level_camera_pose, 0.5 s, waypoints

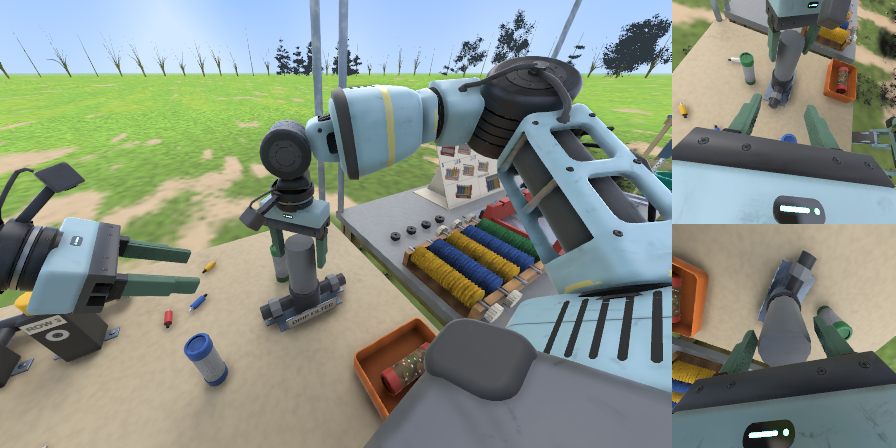R -70 300 333, 0 100 1, -94 0 34, 79. L -215 230 226, 63 61 47, 60 0 -80, 60. Base. Camera 455, 0 56 83, 100 0 0
R482575333500600501406500534079 L446558306563561547560500420060 B500500500

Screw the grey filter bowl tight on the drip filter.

R483570333499600501406499535080 B499501500
